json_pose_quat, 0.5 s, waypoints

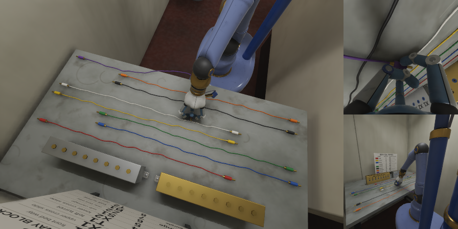R 444 -74 2, 38 5 -93, 92 10 38, 18, tips 0 27 99, 12 0 130, -12 3 130. Base. Camera 706 -96 676, -34 -9 -94, -30 95 2
{"arm": {"position": [0.444, -0.074, 0.002], "rotation": [0.128, 0.654, 0.732, 0.145], "gripper": 0.018, "thumb": [0.000, 0.027, 0.099], "index": [0.012, 0.000, 0.130], "middle": [-0.012, 0.003, 0.130]}, "base": [0.000, 0.000, 0.000]}

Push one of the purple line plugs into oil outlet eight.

{"arm": {"position": [0.444, -0.074, 0.000], "rotation": [0.128, 0.657, 0.729, 0.142], "gripper": 0.003, "index": [0.004, 0.001, 0.125], "middle": [-0.004, 0.003, 0.126]}}
